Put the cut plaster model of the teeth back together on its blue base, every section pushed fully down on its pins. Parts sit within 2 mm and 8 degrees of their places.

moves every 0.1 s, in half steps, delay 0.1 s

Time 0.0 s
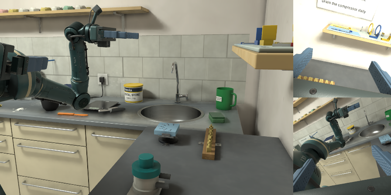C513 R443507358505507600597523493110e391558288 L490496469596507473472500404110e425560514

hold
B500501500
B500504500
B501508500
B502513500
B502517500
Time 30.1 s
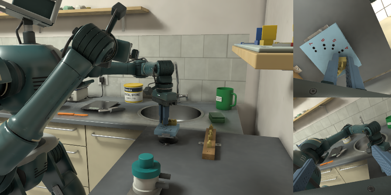C513 R478507425505507600597523493110e426557355 L518582490500600500451500587015e493534560

L500510500
L500510500
L500514500
L502500500500500500500
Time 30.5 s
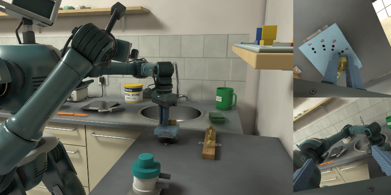C513 R478507425505507600597523493110e426557355 L518583490501600500451501587015e493534560

L500500500
hold
L500500500500500500500
hold
hold
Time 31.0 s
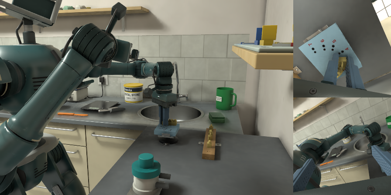C513 R478507425505507600597523493110e426557355 L518583490501600500451501587015e493534560

L500500500500500500510
hold
L500500500500500502500
hold
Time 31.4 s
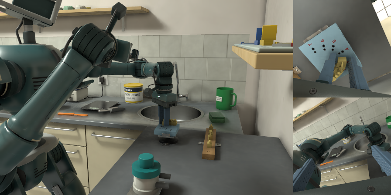C513 R478507425505507600597523493110e426557355 L518583490500600500451500587025e493534560

hold
L498484500
L500464500
L516458493500492498500
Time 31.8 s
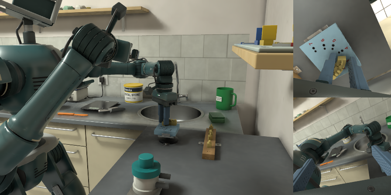C513 R478507425505507600597523493110e426557355 L518579490500600500451500587025e493533560

L535464486502482500500
L561482475500468500500
L582498466500456500500
L592506462500450500500
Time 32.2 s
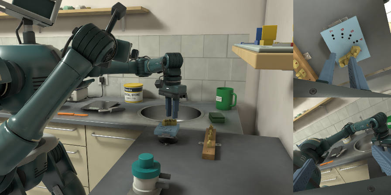C513 R478507425505507600597523493110e426557355 L531574485500600500432500573025e498532551

L596508461500448500500
L598508461500448500500
L596510461500448498500
L582522466500456498500
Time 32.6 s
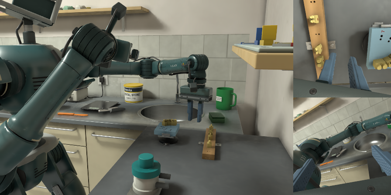C513 R478507425506507600597523493110e426557355 L549576478499600500411499546025e502531538

L565538473500466498500
L539550484500480498500
L516554495500492498500
L504548500
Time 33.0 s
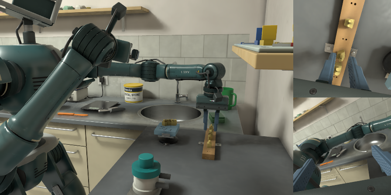C513 R478507425505507600597523493110e426557355 L561586474499600500403499526025e504534522

L500538500
L500524500
L500510500
hold
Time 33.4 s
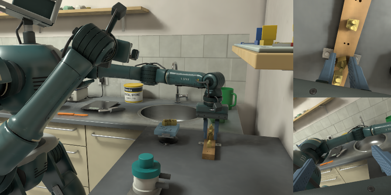C513 R478507425505507600597523493110e426557355 L561591474500600500403500526025e504537522

hold
L500500500500500500475
hold
hold
